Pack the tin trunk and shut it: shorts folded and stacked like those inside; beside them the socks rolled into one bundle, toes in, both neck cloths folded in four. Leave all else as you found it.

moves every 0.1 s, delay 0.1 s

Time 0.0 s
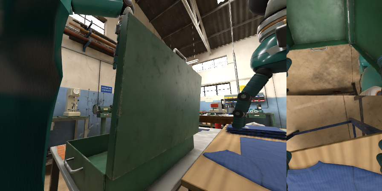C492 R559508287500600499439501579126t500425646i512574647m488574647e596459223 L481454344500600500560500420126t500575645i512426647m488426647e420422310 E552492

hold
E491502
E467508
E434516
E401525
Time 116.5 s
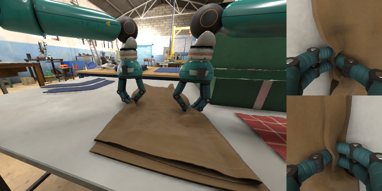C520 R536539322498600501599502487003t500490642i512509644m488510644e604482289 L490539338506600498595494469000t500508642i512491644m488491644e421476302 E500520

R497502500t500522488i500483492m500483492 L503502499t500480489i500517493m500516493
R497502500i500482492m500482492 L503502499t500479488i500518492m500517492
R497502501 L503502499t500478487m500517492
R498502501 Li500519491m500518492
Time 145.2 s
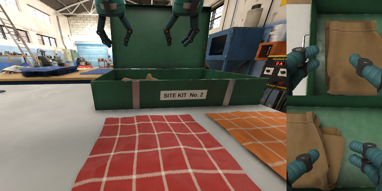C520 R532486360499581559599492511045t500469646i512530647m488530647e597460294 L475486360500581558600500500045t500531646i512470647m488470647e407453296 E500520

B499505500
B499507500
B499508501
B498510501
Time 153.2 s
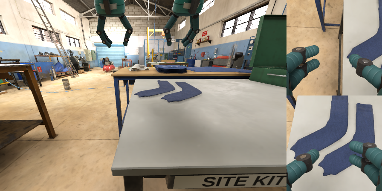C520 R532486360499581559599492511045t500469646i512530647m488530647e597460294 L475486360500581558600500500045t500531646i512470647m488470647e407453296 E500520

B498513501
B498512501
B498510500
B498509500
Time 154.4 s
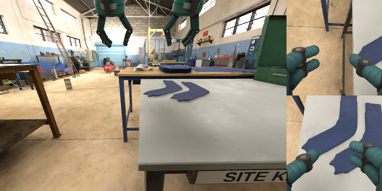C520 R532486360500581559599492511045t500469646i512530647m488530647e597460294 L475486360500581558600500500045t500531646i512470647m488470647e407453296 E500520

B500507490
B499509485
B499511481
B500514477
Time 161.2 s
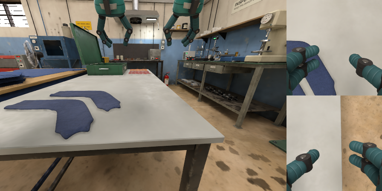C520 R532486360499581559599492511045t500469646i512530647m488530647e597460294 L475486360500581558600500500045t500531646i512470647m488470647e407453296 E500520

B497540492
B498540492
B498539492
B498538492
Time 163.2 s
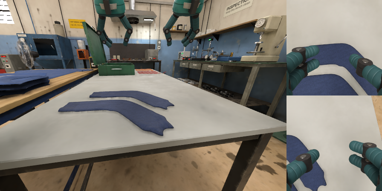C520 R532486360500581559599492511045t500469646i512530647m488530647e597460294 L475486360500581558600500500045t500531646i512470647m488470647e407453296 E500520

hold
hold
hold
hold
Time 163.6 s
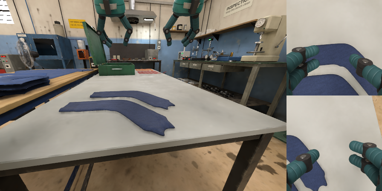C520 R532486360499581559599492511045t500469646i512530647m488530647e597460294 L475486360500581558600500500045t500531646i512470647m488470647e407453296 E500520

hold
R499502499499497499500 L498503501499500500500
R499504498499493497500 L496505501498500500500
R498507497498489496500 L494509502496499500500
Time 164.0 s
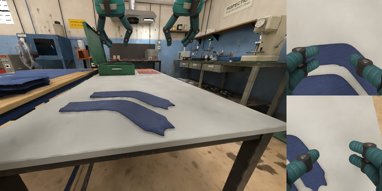C520 R532486360499581558599492513045t500469646i512530647m488530647e597460294 L474486360500581558600500500045t500531646i512470647m488470647e407453296 E500520

R497509495497486495500 L492511503495499499500
R497510495497485494500 L491512503495499499500
R497510495497485494500 L491512502495499500500
R497511495497485495500 L491512502494499500500
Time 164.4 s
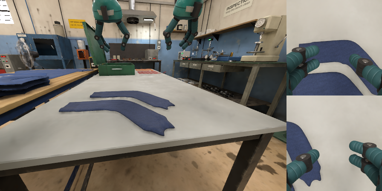C520 R531489358494583555594485532045t500469646i512530647m488530647e598461294 L471490361500585553600499501045t500531646i512470647m488470647e406455296 E500520

R498510496497485495500 L491512503494499500500
R498510495497484494500 L491512503495499499500
R497510495497484494500 L491512503495499499500
R496510495497485494500 L491512503495499500500
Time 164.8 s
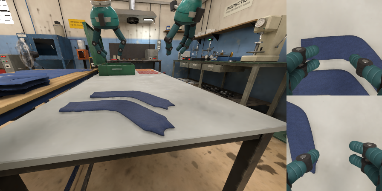C520 R530494356490587549582480553045t500469646i512530647m488530647e599462293 L467496362500589546600499503045t500531646i512470647m488470647e405457296 E500520

R497509496498485495500e500499500 L492512503495499500500t500499500i500501500
R497509496497485495500e500500500 L492512502495499500500
R497510495497485494500t500501500i500499500m500499500e500500500 L491512502495498500500
R497510495497485494500 L491512503495499500500
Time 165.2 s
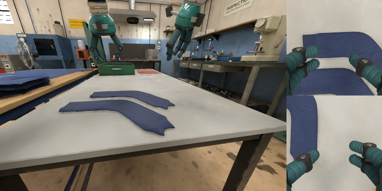C520 R528498354486590542566476571045t500469646i512530647m488530647e599463293 L463501363500592538600499504044t500531646i512470647m488470647e405459296 E500520

R497510496497485494500 L491512503494499499500
R497510496497485494500 L492511503495499499500
R496510495497485495500 L491512503495499500500m500501500
R496510495497485495500 L491513502495499500500
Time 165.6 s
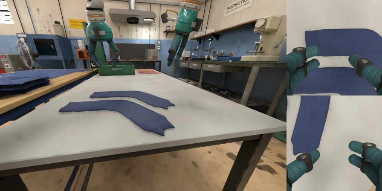C520 R527503351486593535545475585043t500469646i512530647m488530647e598463294 L460506364500595531600498506043t500531646i512470647m488470647e405461296 E500520

R497510495497485494500 L492512502495499499500
R497510495497485494500 L492512503495499499500
R497509496498485494500 L492512503495499500500
R496510496497485495500 L492513502495499500500
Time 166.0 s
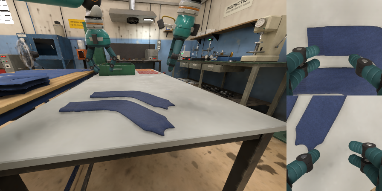C520 R525507349486595528523476594043t500469646i512530647m488530647e596465295 L456512365500597523600498508043t500531646i512470647m488470647e406463297 E500520

R496510495497485495500 L493512502495499500500
R497510495497485494500 L494513503495499500500
R497510495497485494500 L494513503495499499500
R496509496497484494500 L494513502495499499500
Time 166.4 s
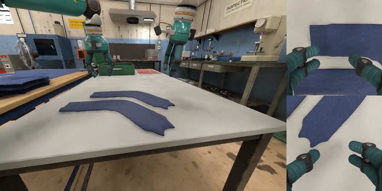C520 R524511347489597521499479598043t500469646i512530647m488530647e594466296 L453518366500599516600499509043t500531646i512470647m488471647e408466298 E500520

R496509496497485494500 L494513502496499500500t500499500i500501500m500501500
R496510495498485494500 L495513502497499500500
R497511495498485495500e493499503 L494514502497499500500
R496513495497485495500 L495514501497500500500
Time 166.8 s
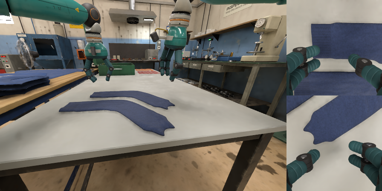C520 R522516345494599515474484595043t500469646i512530647m488530647e590467298 L450523367500600509599499511042t500530646i512471647m488471647e410468299 E500520

R495515496497485494500t500501500i500499500m500499500 L495514502498500500500
R495519496496485495500 L496514502498499500500
R495522496496485497500 L497514502498499500500
R496527496495485498500 L498515501498500500500
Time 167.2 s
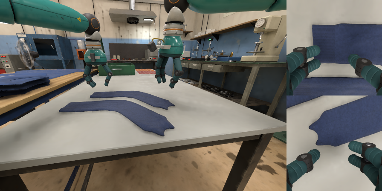C520 R521522343499600509452492588042t500470646i512529647m488529647e586469300 L448530368500600505599499512041t500530646i512471647m488471647e411471299 E500520

R495529497495486499500 L498515501498500500500t500499500i500501500m500501500
R496525498496489499500 L498512501498500500500
R497520498497492499500 L498508501
R498511499 L499504500
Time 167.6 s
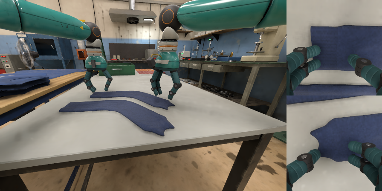C520 R519534341500600501436499577042t500470646i512529647m488529647e582475300 L447536368500600502599499512040t500529646i512472647m488472647e414474300 E500520

hold
R500500500
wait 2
R500501500 L500501500
R500502501500500501500 L501502500499499501500
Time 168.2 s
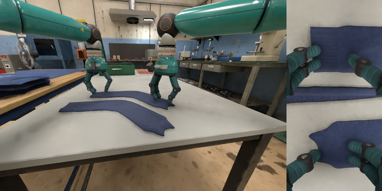C520 R518537341500600500433500574042t500470646i512529647m488529647e581476301 L447537368500600502599500512040t500529646i512472647m488472647e414474300 E500520

R499504501 L501504500
R499505501501500501500 L501504500499500501500
R499506501 L501505500
R499505501501500501500 L501505500499500501500
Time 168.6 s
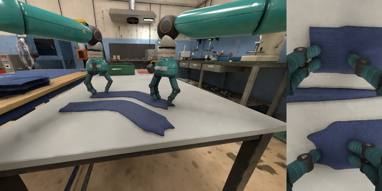C520 R518538341499600501433499574042t500470646i512529647m488529647e581477300 L447538368499600501599501513040t500529646i512472647m488472647e415475300 E500520

R499504501 L501504500
R500503501 L500503500
L500501500500500501500
R500501500
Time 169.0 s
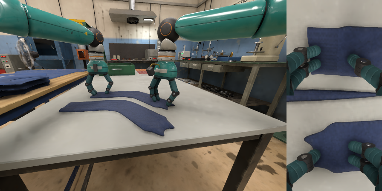C520 R518540341498600502433498574042t500470646i512529647m488529647e581478300 L448540368498600500599502513040t500529646i512472647m488472647e417476300 E500520

hold
hold
R499502501t500504499i500497499m500497499 L501502501t500497499i500502499m500503499
R498502502t500513497i500491498m500490498 L502503501t500489497i500508498m500508498
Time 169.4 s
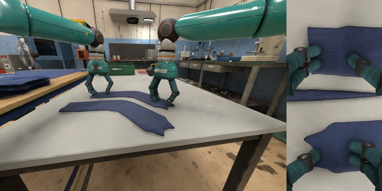C520 R518540341498600502433498574041t500470646i512529647m488529647e581478300 L448540368497600500599503513040t500529645i512472647m488472647e417476301 E500520

R498502502t500523492i500483495m500483495 L503502500t500480493i500516496m500516496
R498502502t500529487i500477492m500477492 L503502500t500472488i500523493m500522493
R498501502t500523489i500480493m500480493 L503501500t500476489i500520493m500520493
R498500502t500512496i500488497m500487497 L503500501t500485494i500514495m500514495
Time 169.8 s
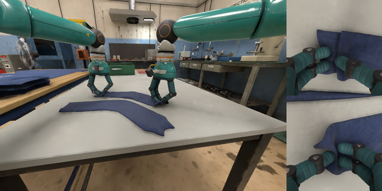C520 R517541342498600501433498574000t500496636i512510641m488510641e580478300 L449541368497600500599503513000t500505637i512490642m488490642e418476301 E500520

R498499502t500504501i500494500m500493500 L503499501t500494500i500508499m500507499
R498499502t500503501m500494499 Lt500498501i500506499m500504500
R498500503i500494499 L502500500t500497501i500507499m500505500
R498500503t500504500i500494499m500493498 L503500500t500496500i500508498m500506499
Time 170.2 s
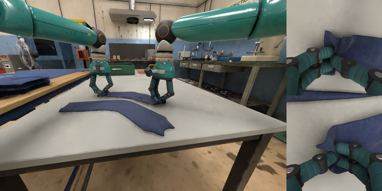C520 R516541343498600502433498574000t500497639i512508643m488509643e579478301 L450541368497600500599503513000t500503639i512491643m488493643e419476301 E500520

R498500502 L503500501
R498500502t500507498i500492497m500491497 L503501501t500492497i500511496m500509497
R498500502t500511495i500488495m500487495 L503501501t500491496i500512495m500510496
R498500502t500514492i500485493m500484493 L503501500t500488494i500515494m500512495
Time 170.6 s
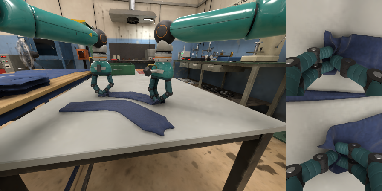C520 R515541344498600502433498574000t500497640i512508644m488508644e578478301 L451540368497600500599503513000t500503640i512491645m488494644e420476301 E500520

R498500502t500517490i500483492m500482492 L503501500t500484491i500519491m500516492
R498501502i500482491m500482491 L503501500t500483490m500516492
Rt500518489 Lt500482490i500520491m500516492
Rm500482491 Li500520490
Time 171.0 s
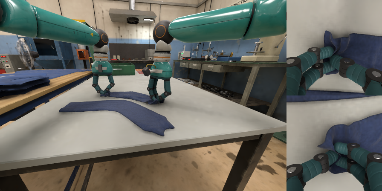C520 R514541345498600502433498574000t500497641i512507644m488507645e577478301 L452540369497600500599503513000t500502640i512491645m488496644e421476302 E500520

Lt500482489m500515492
Ri500482491 Li500521490
Lt500482489
hold
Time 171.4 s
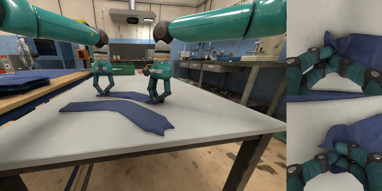C520 R514541345498600502433498574000t500497641i512507644m488507645e577479302 L452540369497600500599503513000t500501641i512491646m488500642e421476302 E500520

hold
R500497500 L500498500i500522489m500512493
R500494499 L499495499500500499500
R499490498499500499500 L499491498
R499487497 L498488497500500498500
R498486496499500499500e499489502 L498486496
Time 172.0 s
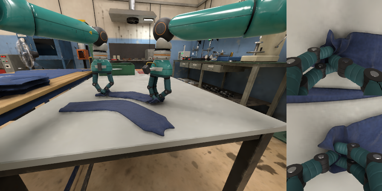C520 R514538344499600501433498574000t500497641i512507645m488507645e577477302 L452538368498600500599502513000t500500641i512491646m488500642e419475301 E500520

R499487495 L498487495
R499487493 L498488493
R498488492 L498488493
R498491493 L498491494
